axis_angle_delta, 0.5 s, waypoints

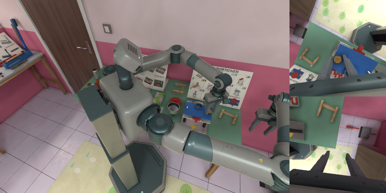R 610 -469 197, 0 0 -100, 57 -82 0, 63. L 509 -217 195, 0 0 -100, -94 35 0, 39. Base. Camera -127 -495 987, 34 60 -73, 83 -56 -7

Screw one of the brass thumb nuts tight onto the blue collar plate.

right position: 0.0 0.0 0.0
left position: 0.0 0.1 0.1; rotation: 0.00 0.00 1.00 74.5
base: 0.0 0.0 0.0
